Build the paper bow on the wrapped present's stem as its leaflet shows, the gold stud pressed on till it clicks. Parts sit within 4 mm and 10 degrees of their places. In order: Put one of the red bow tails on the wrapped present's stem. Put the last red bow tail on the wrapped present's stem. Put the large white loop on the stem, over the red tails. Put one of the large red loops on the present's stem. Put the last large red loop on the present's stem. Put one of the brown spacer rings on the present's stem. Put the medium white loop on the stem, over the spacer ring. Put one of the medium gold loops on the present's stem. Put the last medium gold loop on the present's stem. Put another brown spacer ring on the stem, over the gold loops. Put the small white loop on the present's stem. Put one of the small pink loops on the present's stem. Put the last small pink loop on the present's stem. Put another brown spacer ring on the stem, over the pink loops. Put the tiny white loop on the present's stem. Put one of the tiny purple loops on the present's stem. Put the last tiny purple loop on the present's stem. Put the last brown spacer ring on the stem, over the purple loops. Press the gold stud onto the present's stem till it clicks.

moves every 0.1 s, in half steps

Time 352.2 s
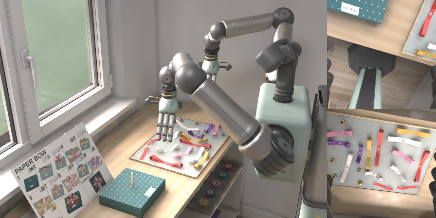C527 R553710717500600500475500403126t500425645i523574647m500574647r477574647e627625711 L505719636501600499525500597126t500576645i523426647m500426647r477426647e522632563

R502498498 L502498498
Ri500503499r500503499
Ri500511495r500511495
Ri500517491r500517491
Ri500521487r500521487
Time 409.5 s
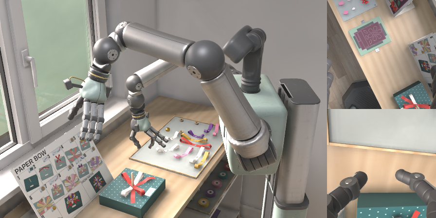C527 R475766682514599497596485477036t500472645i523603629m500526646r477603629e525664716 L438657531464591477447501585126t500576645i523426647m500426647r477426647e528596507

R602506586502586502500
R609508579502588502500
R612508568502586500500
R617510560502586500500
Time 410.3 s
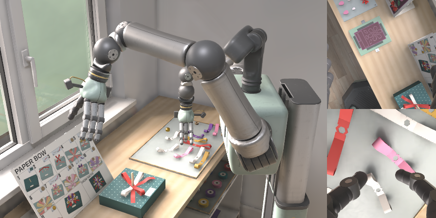C527 R524771710500599488503488401036t500472645i523603629m500526646r477603629e593674723 L439656531464591477447501585126t500576645i523426647m500426647r477426647e527596507

R626516535504578500500e627472446
R611518526502558500500e605486446
R599520519500538500500e583494449
R568520511500520500500
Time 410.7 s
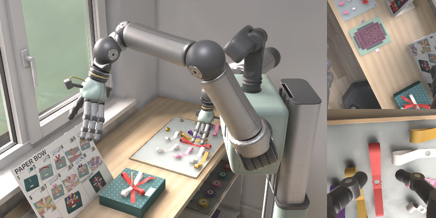C527 R551776717496599491457490410036t500472645i523603629m500526646r477603629e617670711 L439657531464591477447501585126t500576645i523426647m500426647r477426647e527596507

R539516504
R516508502
hold
hold
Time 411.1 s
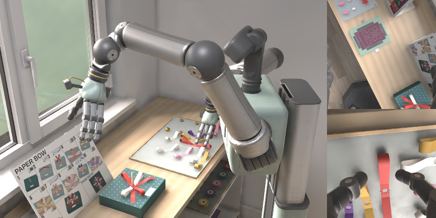C527 R554778717496599491456490411036t500472645i523603629m500526646r477603629e620669709 L438657531464591477447501585126t500576645i523426647m500426647r477426647e527597507

hold
R503500494t500501500m500499500
R503506490t500504500m500496500
R502516486t500505499i500499501m500492498r500498501
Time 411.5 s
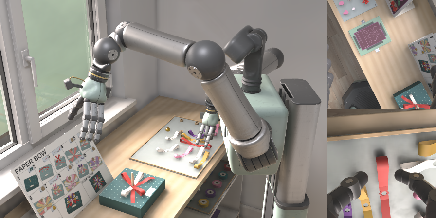C527 R554780716496600491456490411032t500474645i523603629m500524646r477603629e620670709 L438657531464590477447501585126t500576645i523426647m500426647r477426647e527597507

R500524486t500501500i500499500m500499500r500499500
R501528490500502500500m500500501r500501500
R502530496t500507498i500499501m500490497r500499501
R502522500t500500501i500503498m500500501r500501500e496514502
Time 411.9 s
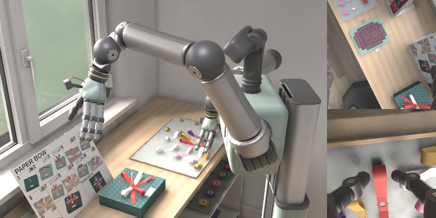C527 R554786714496600491455490411023t500477644i523599632m500518645r477602630e618672710 L438657531464591477447501585126t500576645i523426647m500426647r477426647e527597507

R502514500t500503500m500495499r500500501
Rt500499501m500505502r500501499
hold
hold
